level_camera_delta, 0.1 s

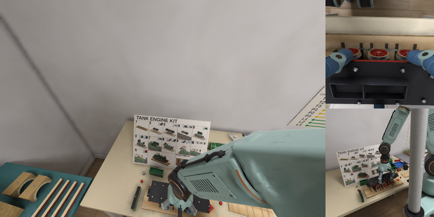R 63 617 143, 0 100 1, -79 -1 61, 94, tips 0 -49 147, 41 27 148, -59 33 147. Base. Camera 716, 0 63 78, 100 0 0

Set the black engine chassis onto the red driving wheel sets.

R500505500500499500485t500506499i488499499m519490501
